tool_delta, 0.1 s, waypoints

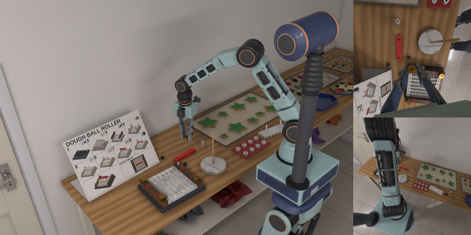R -15 1017 1494, -1 100 0, 85 1 -53, 25. Base. Camera 1210, -3 52 85, 100 6 0

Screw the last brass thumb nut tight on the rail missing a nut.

R479495505500500432487 B500499500
